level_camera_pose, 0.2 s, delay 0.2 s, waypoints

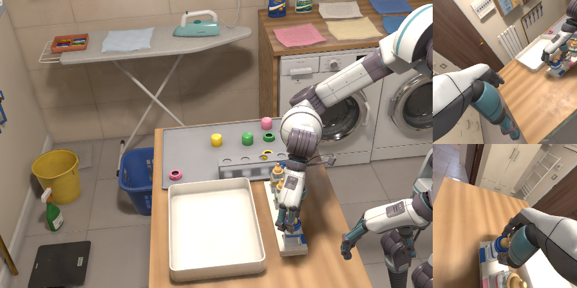R 169 1147 1100, 2 100 0, -50 1 -87, 42, tips 20 27 153, 31 91 155, 6 89 154. L 324 916 772, 0 100 -1, 99 0 -13, 119, tips 21 14 152, 30 -130 154, 6 -130 154. Base. Camera 1268, -4 60 80, 100 6 0
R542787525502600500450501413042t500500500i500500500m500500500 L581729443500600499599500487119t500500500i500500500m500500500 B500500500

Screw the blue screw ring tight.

R542787525500600500401500488028t503516497i499487498m500497499 L581729443500600500599500488119
